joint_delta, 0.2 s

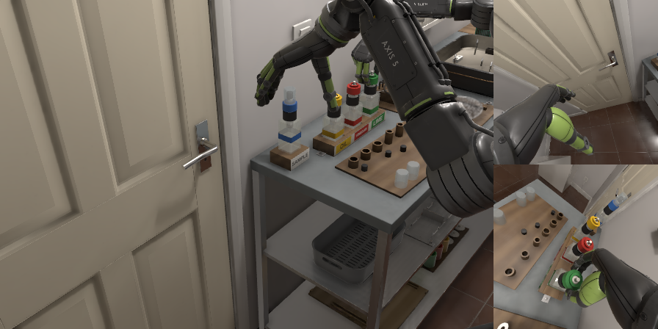R joints 111 61 -117 65 -54 78 110, 503 -440 162, -9 -18 -98, 37 90 -20, 35, tips 15 22 124, 24 74 125, 6 72 125, -10 43 56, -22 42 51. L joints 131 60 -86 91 92 -98 31, 462 337 443, 0 0 -100, -100 0 0, 96, tips 15 12 123, 21 -106 124, 4 -106 125, -13 -107 122, -28 -104 102. Torso joints 457. Base. Camera 191 1091 831, 38 -75 -54, -90 -42 -4

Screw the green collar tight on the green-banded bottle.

R558552454609411385802485t502518495i498489498m499492497r500499500l501500500 L499502500503499502501500 T501 B500500500
